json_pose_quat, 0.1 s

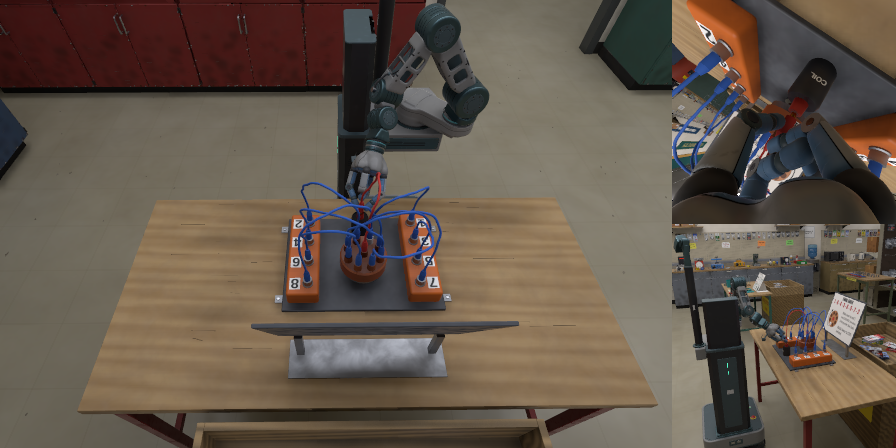R -159 -426 130, -25 -74 -63, 94 -34 3, 10, tips 0 -11 158, -15 0 130, 0 18 157, 23 0 97. Base. Camera -243 -1184 990, 1 62 -78, 100 -1 0
{"arm": {"position": [-0.159, -0.426, 0.130], "rotation": [0.256, 0.742, 0.513, -0.346], "gripper": 0.010, "thumb": [0.000, -0.011, 0.158], "index": [-0.015, 0.000, 0.130], "middle": [0.000, 0.018, 0.157], "ring": [0.023, 0.000, 0.097]}, "base": [0.000, 0.000, 0.000]}

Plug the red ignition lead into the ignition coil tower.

{"arm": {"position": [-0.159, -0.426, 0.127], "rotation": [0.255, 0.743, 0.513, -0.345], "gripper": 0.000, "thumb": [0.000, 0.005, 0.148], "index": [-0.018, 0.000, 0.127], "middle": [0.000, -0.007, 0.142], "ring": [0.023, 0.000, 0.099]}}
